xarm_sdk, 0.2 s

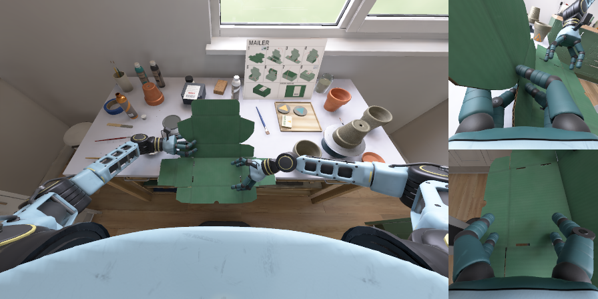R 348 -48 787, 0 75 -66, 100 0 0, 89, tips 19 -53 131, 19 53 131, -19 56 131, -19 -53 131. L 477 140 820, 12 -97 -22, -96 -17 23, 0, tips 19 -4 125, 19 -17 129, -19 -4 130, -19 9 130. Base. Head 1 59. Camera 121 2 1394, 51 1 -86, 1 -100 0
right.set_servo_cartesian([347.6, -47.7, 787.0, 179.6, -48.9, 90.2])
right.set_gripper_position(678)
right.move_thumb(18.6, -52.5, 131.4)
right.move_index(18.6, 52.8, 131.2)
right.move_middle(-18.6, 55.9, 131.4)
right.move_ring(-18.6, -52.6, 131.4)
left.set_servo_cartesian([477.4, 139.8, 819.6, 133.4, -71.4, -34.7])
left.set_gripper_position(0)
left.move_thumb(18.8, -4.3, 124.5)
left.move_index(18.6, -17.2, 128.5)
left.move_middle(-18.6, -4.3, 130.2)
left.move_ring(-18.6, 9.4, 130.3)
base.move(0.0, 0.0, 0.0)
head.move(0.7, 59.5)

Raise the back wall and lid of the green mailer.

right.set_servo_cartesian([356.0, -89.1, 792.9, 180.3, -44.9, 89.7])
right.set_gripper_position(680)
right.move_thumb(18.6, -52.7, 131.3)
right.move_index(18.6, 52.8, 131.1)
right.move_middle(-18.6, 58.9, 130.4)
right.move_ring(-18.6, -52.5, 131.4)
left.set_servo_cartesian([469.3, 138.7, 818.1, 143.5, -75.4, -46.4])
left.move_thumb(18.6, -14.5, 118.1)
left.move_index(18.6, 11.1, 113.8)
left.move_middle(-18.6, 28.4, 104.8)
left.move_ring(-18.6, -25.8, 105.2)
base.move(-0.1, 0.1, 0.0)
